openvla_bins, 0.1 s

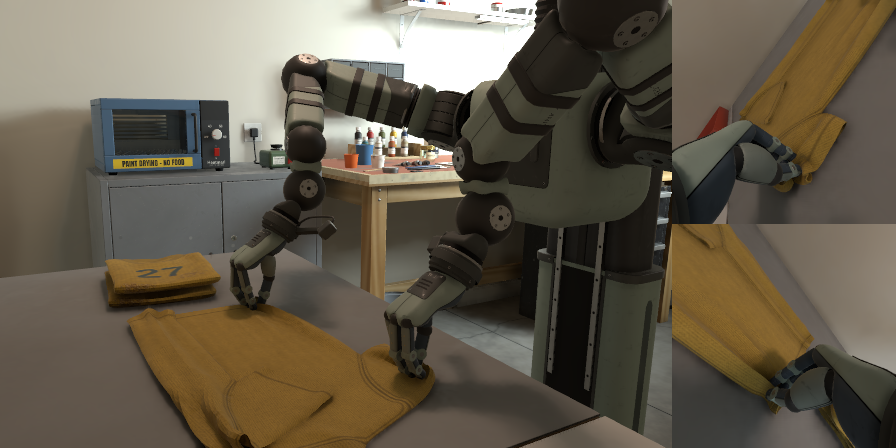R -131 126 908, -1 98 18, -86 8 -50, 1, tips 13 29 105, 18 43 106, 3 43 105, -10 38 103. L 88 170 684, -1 98 19, 87 -8 48, 0, tips 12 -30 106, 18 -43 106, 3 -41 106, -10 -39 102. Base. Camera 310, 1 -98 -19

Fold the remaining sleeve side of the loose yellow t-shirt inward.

128 128 128 128 128 128 0 129 134 123 128 124 126 128 126 127 128 128 128 128 128 128 128 128 128 1 129 119 124 128 131 126 128 131 127 128 128 128 128 128 128
